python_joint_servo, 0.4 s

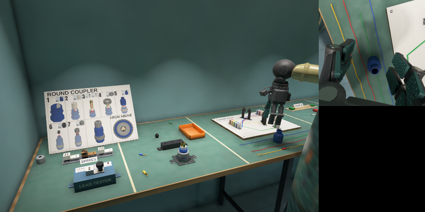R joints 102 103 83 118 91 92 -22, 476 -636 132, 6 3 -100, 61 -79 1, 69. Torso joints 585. Camera 127 358 496, 72 -62 -31, -65 -76 -2
arm.servo_j([1.788, 1.796, 1.457, 2.067, 1.587, 1.610, -0.384])
arm.gripper.move(0.069)
torso.move(0.585)

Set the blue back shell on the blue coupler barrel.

arm.servo_j([1.769, 1.825, 1.425, 2.006, 1.546, 1.632, -0.504])
